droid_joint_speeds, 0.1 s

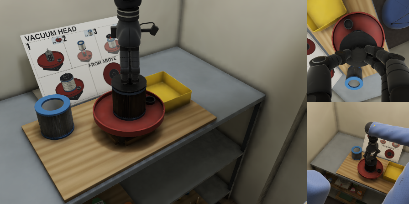R joints 124 17 -121 102 -64 28 22, 746 -12 236, -1 0 -100, -87 50 0, 32, tips 0 -28 176, 15 26 177, -15 27 177. Torso joints 616. Base. Camera 116 386 679, 63 -50 -59, -59 -80 5

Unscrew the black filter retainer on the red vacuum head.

[0.18, -0.04, -0.26, 0.07, 0.36, 0.10, -1.80, 0.89, 0.000, 0.000, 0.000, 0.000, 0.000, 0.000, 0.000, 0.000, 0.000, -0.003, 0.000, 0.000, 0.00]
